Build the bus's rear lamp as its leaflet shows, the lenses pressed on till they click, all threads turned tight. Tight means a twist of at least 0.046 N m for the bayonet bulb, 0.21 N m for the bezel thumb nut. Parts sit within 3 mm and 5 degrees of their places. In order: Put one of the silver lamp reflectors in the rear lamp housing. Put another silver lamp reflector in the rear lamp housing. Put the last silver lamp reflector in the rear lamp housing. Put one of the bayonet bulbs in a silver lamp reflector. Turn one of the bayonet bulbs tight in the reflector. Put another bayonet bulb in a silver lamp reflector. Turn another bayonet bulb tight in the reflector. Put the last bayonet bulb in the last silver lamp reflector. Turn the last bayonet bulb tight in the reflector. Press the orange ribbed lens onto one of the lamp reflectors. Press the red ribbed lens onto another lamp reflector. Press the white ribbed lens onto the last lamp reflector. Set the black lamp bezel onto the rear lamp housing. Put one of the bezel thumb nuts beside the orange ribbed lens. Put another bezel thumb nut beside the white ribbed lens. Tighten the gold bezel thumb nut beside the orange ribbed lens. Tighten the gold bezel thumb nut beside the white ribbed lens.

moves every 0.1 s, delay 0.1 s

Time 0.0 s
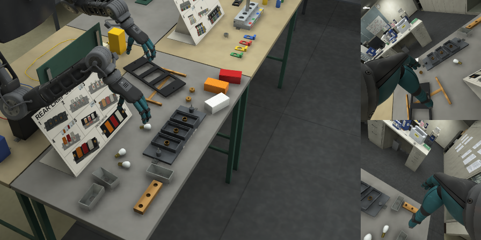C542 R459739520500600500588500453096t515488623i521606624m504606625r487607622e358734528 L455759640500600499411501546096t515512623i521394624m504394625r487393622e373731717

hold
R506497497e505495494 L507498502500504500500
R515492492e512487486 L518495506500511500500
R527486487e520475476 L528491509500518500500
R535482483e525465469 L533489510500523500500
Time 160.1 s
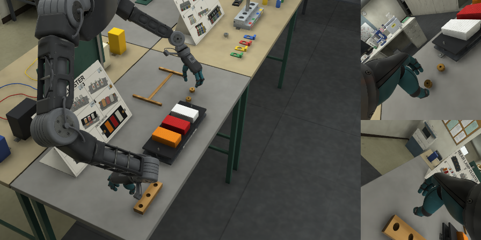C542 R448801485501597523407493536044t515517624i524577625m506577625r490540566e416691449 L515805654500600500420500560054t515488624i523419625m506419625r490460566e424708677

L502527498t500495500i500505500m500505500
L501523499t500496500i500505500m500505500
L500514500t500496500i500505500m500505500
Lt500496500i500505500m500505500
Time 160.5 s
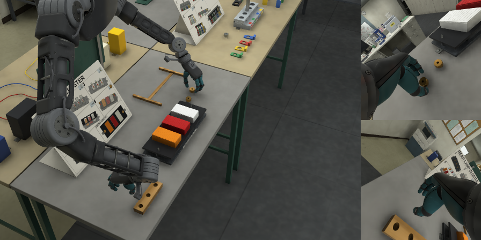C542 R448801485501597523407493536044t515517624i524577625m506577625r490540566e416691449 L516815654500600500420500560041t515482625i523426625m506426625r490460566e429711674

L500501500t500496500i500505500m500505500
Lt500496500i500505500m500505500
Lt500495500i500505500m500505500
Lt500495500i500505500m500505500
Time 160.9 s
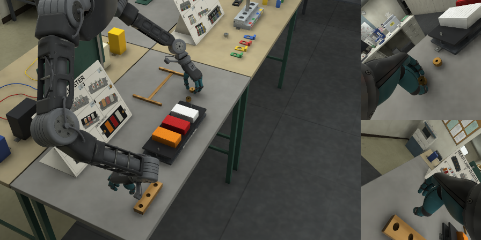C542 R448801485501597523407493536044t515517624i524577625m506577625r490540566e416691449 L516816654500600500420500560030t515477625i523432625m506432625r490460566e429711673

Lt500495500i500505500m500505500
Lt500495500i500505500m500505500
Lt499500500i500505500m500500499
Lt500497499i500501500m500501499
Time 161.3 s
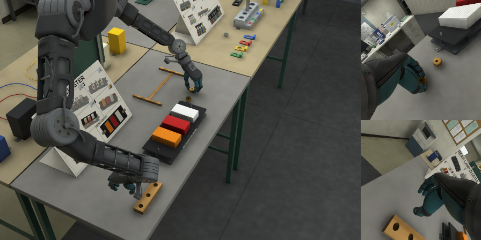C542 R448801485501597523407493536044t515517624i524577625m506577625r490540566e416691449 L516816654500600500420500560022t515474625i524437626m506436626r490460566e429711673

Lt500489497i500503499m500505498r500500498
Lt502481494i499506497m500509497r500500497
Lt501483495
L500498500i499507498r500500497
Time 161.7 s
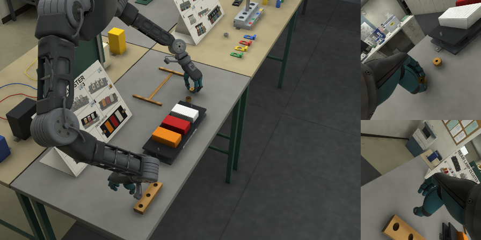C542 R448801485501597523407493536044t515517624i524577625m506577625r490540566e416691449 L516816654500600500420500560020t515472624i524437625m507436625r490460564e429711673

L500487500t501485496r500500497
L500474501e486493508
L500462501500502499500r500500497
L499456497500505500500t502484496i498508498m499509497
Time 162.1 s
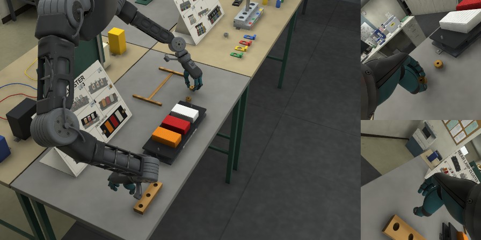C542 R448801485501597523407493536044t515517624i524577625m506577625r490540566e416691449 L516809654500600500420500560020t515472624i524438625m507436625r490460561e424709676

L495459483500507500500t502482495i498509497m499510496r500499497
L490468467500508500500t502479494i498510497m499511496r500499497
L484481454499509500500t502478493i498510496
L483489449500510500500r500499498e491504488
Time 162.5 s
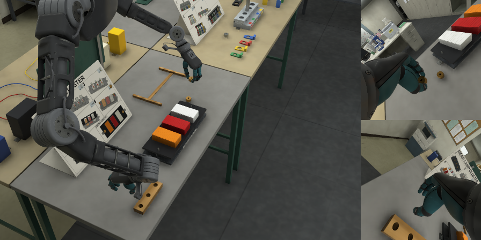C542 R448801485501597523407493536044t515517624i524577625m506577625r490540566e416691449 L513794644500600500427500568019t516472624i524438625m506437625r490459557e419705679

L483495448500511500500e494507484
L482496446499512500500e496508484
L482497447499512500500
L483496447500512500500
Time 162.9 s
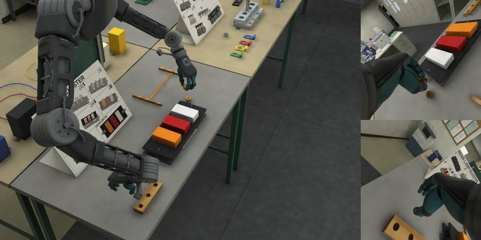C542 R448801485501597523407493536044t515517624i524577625m506577625r490540566e417691449 L506792623500600500438500579019t516472624i523438625m506437625r490458556e417708673

L483497446500513500500
L482497446500513500500e502510481
L482497447499513500500e502511479
L482496447499512500500
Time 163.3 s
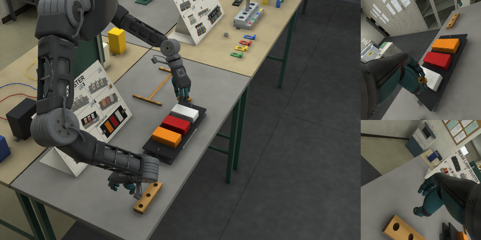C542 R448801485501597523407493536044t515517624i524577625m506577625r490540566e417691449 L499791601500600500453500588019t516472624i523438625m506437625r490458556e418712665

L483496447500512500500
L482496447500512500500
L482497447500512500500t501479494r500499500
L482497447499512500500e516509481
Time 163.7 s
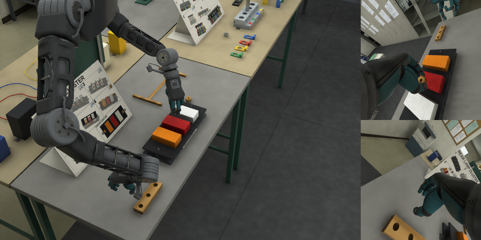C542 R448801485501597523407493536044t515517624i524577625m506577625r490540566e416691449 L491790579500600500469500595019t516472624i523438625m506437625r490458556e421717656

L482496446499511500500e524509486
L482496447500511500500e533509489
L482499447500510500500e538509488
L483504450499509500500e541508486
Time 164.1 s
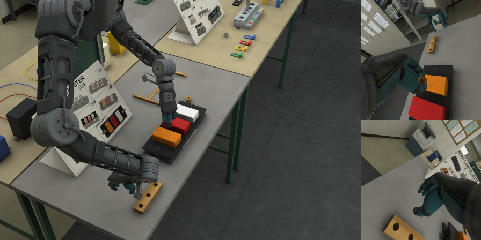C542 R448801485501597523407493536044t515517624i524577625m506577625r490540566e416691449 L484789557500600500485500599019t516472625i523438625m506437625r490457556e433720650

L487514464499507500500e535505487
L492524480500505500500e523503488
L497526493
L499522498499501501500
